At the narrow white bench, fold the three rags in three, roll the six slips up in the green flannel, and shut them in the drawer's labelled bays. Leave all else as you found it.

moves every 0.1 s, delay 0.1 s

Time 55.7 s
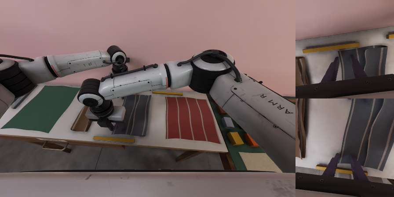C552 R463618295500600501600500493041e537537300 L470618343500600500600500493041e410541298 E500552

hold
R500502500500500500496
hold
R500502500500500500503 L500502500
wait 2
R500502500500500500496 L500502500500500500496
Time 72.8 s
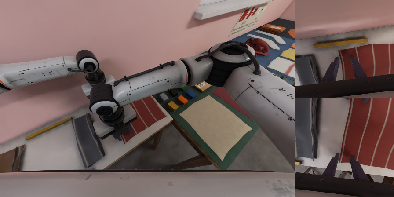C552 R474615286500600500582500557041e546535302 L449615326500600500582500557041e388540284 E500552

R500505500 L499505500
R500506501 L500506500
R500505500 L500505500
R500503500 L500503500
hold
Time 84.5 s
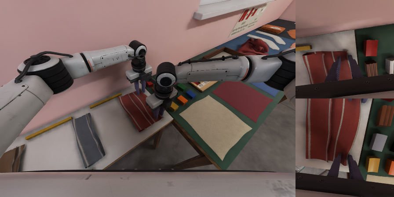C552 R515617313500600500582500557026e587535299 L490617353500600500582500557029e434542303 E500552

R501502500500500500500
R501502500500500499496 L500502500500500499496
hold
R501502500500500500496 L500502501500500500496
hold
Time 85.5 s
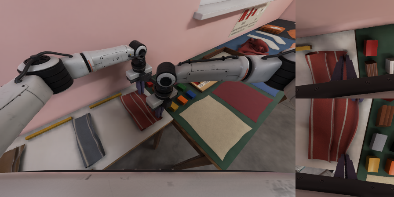C552 R515617313500600500582500557005e587535299 L490617353500600500582500557009e434542303 E500552

hold
L500502500500500500497
hold
hold
R501502500500500499505
hold
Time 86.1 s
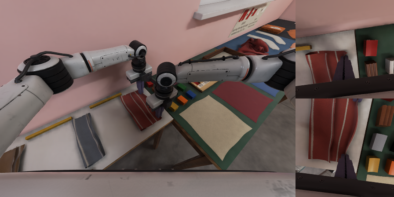C552 R515617313500600500582500557003e587535299 L490617353500600500582500557002e434542303 E500552

L500502500500500500505
hold
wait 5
R499493499502500497500 L498493499501500496500
R497485498504500494500 L496484498504500494500
R493481496505500493500 L493480497505500493500
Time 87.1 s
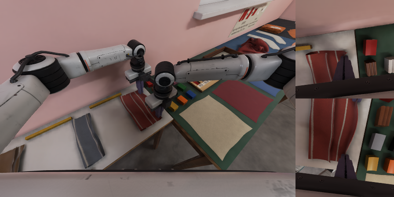C552 R514614312504600503582495557003e584533300 L489614352504600503582495557003e428541302 E500552

R491482494505500493500 L492482494505500493500
R489485493505500493500 L489486492504500493500
R487488491504500493500 L486488491504500493500
R484492490504500493500 L484492490504500492500
R483495489505500493500 L483496489504500493500
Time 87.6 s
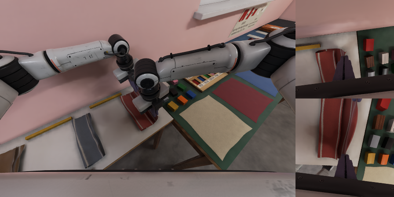C552 R509607309516598511581480556003e573527302 L483607349516598512580480556003e413540299 E500552

R483499489505500493500 L483499489504500493500
R483502489505500493500 L483502489505500493500
R484506489505500493500e463498498 L484506489505500493500
R485509490505500493500 L485510490504500493500
R487512491505500493500 L487512492504501493500
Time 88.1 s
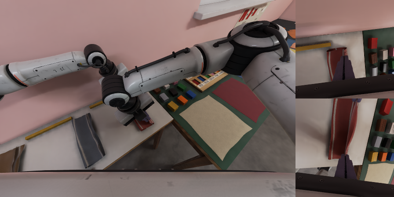C552 R499608303529593520577464553003e553525303 L474608343529593521577464553003e394543288 E500552

R489513493504500494500 L489513493504501494500
R493508496 L494508496503500496500
R498503498 L498503499
R501501500500500500500
hold
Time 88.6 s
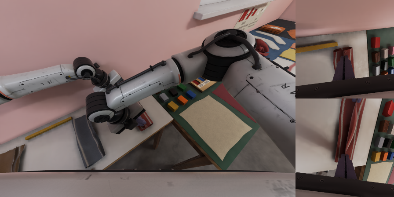C552 R495612300536590525574457551003e540528301 L470612340536590525574456551003e385546279 E500552

L500500500
hold
R500500500500500500535 L500500500500500500535
L500500500
hold
hold
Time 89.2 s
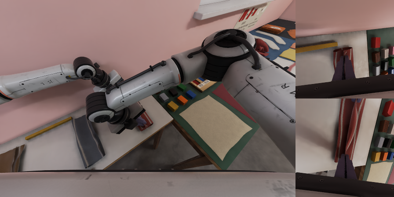C552 R495612300536590525574456551003e541528301 L470612340536590525574456551015e385546280 E500552

hold
hold
hold
hold
hold
R499502499497500505500 L499502499496500505503
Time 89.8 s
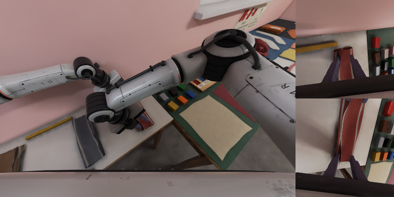C552 R495612300536590525574456551038e541528301 L470612340536590525574456551038e385546279 E500552

R498504498493500510503 L498505498493500510500
R498505499491500512500 L498505499492500513500
R497505499491500513500 L497505498491500513500
R496505498492500513500 L497504498491500512500
R497505498492500512500 L497504498492500512500e525492518
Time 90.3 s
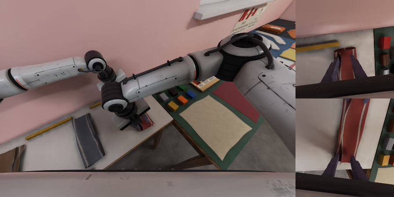C552 R494614299520597514580476555041e553531303 L469614340520597514580476555041e394544288 E500552

R497504498492500512500 L497504498492500512500e526492517
R497503498492500511500 L497503498492500511500
R493502495495500507500 L493502496495500507500
R489501493 L489501493499500503497
R487500491500500500497 L486500491
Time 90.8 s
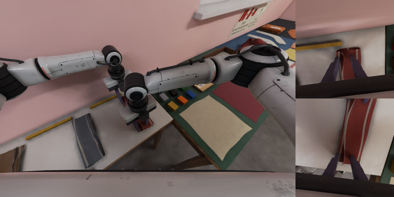C552 R492616298500600500582500557041e566536303 L467616338501600500582500557041e405541295 E500552

R487500491 L487500492
R488501492 L488500492
R488501492 L488501491
R487500492 L487501491
R488498492e486498499 L487499492
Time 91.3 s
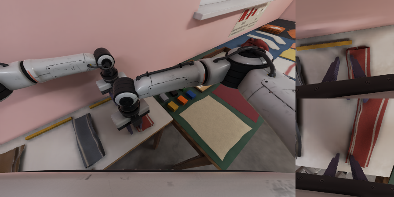C552 R484616293500600500582500557038e557537304 L459616333500600500582500557038e397541290 E500552

R491491493e492492500 L486490491
R494483494 L485482489500500500503
R495478494500500500503 L484478488
R496478495 L485478489
R498488497 L491488493
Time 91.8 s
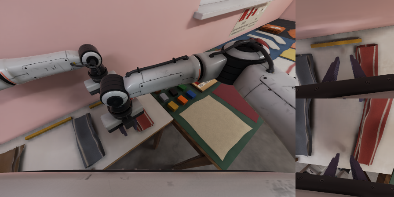C552 R480609289500600500582500557038e554533303 L452609328500600501582500557038e390538285 E500552

L497497497
R500500501
hold
hold
hold
R512498501500496500496 L499500502501493500496
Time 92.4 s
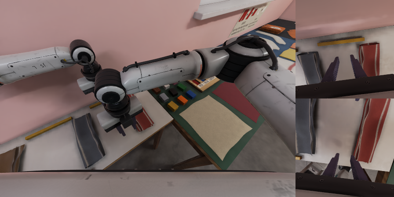C552 R480606289500600500582500557041e553532303 L449606326500600500582500557041e387536283 E500552

R524497501500493500500 L498500503503486499500
R529496502500493500500 L498499503503483499500
R529496502500493500496 L498499502503483499496
R529496502499492500500 L498500503503483500500
R529496502499492499497 L498500503503484500496
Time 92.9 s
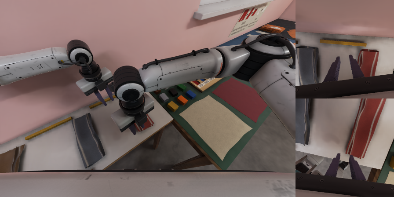C552 R491605290500600500576500565033e565531304 L449606327501600505567496575033e386537282 E500552

R529497502500492499500e529494496 L499500503503484499500
R529497502500492500500 L498500503504483499496
R529497502500493500500 L498500502504483500500
R529497501500493499500 L497500503503484500500
R528495502500492499500 L497499503503484499500
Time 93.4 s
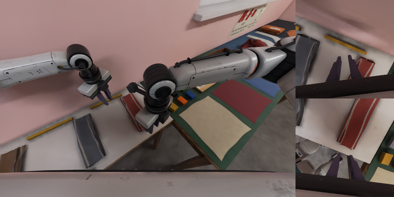C552 R509604291499600500564500577030e585530300 L447607329498599512537490593025e385538281 E500552

R528496502500492499500 L497499503503484499500
R529497502500493500500 L498499503503484500500
R529497502500493500500 L498499503504483500500
R529496502500493499500 L498500502504483499500
R529496502500492499500 L497500502503484499500
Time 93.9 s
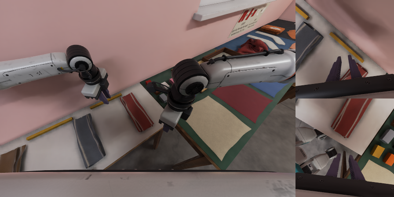C552 R525602292499600500552500585030e602530292 L446607331495598517506483598025e385538280 E500552

R529496502500492500500 L497500502503484500500
R529497502500493500500 L498499503503484500500
R528497501499493499500 L498499503503483499500
R528496502499492499500 L497500503503483499500e501497502
R529496502500492499500e524497475 L497500502504484500500
